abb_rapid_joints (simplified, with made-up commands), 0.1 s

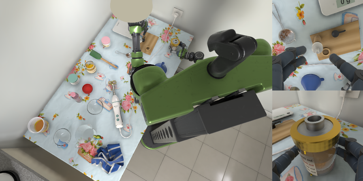R joints 21 -15 100 76 -72 13, 536 -216 52, 92 16 -34, 17 -98 0, 64, tips 0 -40 145, 12 41 146, -12 40 146. L joints -11 27 94 31 -94 137, 619 59 166, 0 0 -100, 44 -90 0, 45, tips 0 32 146, 12 -30 147, -12 -30 147. Torso joints 584. Base. Camera -118 350 1264, 28 -11 -95, -28 -96 3
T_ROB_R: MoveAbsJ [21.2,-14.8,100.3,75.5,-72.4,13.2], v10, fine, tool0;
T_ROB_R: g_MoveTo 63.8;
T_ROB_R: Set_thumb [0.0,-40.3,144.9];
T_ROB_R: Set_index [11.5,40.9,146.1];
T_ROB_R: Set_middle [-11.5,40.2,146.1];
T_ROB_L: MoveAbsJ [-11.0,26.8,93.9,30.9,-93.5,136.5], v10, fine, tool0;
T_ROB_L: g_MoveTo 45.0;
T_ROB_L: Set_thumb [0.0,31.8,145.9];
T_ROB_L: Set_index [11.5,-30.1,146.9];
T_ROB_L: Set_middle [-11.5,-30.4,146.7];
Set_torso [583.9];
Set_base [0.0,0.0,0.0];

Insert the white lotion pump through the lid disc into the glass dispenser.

T_ROB_R: MoveAbsJ [21.3,-14.7,100.2,75.6,-72.4,13.2], v10, fine, tool0;
T_ROB_R: g_MoveTo 49.2;
T_ROB_R: Set_thumb [0.0,-1.2,132.5];
T_ROB_R: Set_index [11.5,8.8,138.9];
T_ROB_R: Set_middle [-11.5,8.5,139.0];
T_ROB_L: MoveAbsJ [-11.1,26.5,93.5,30.8,-92.9,136.2], v20, fine, tool0;
T_ROB_L: g_MoveTo 45.8;
T_ROB_L: Set_thumb [0.0,32.3,145.9];
T_ROB_L: Set_index [11.5,-30.6,146.9];
T_ROB_L: Set_middle [-11.5,-30.9,146.8];
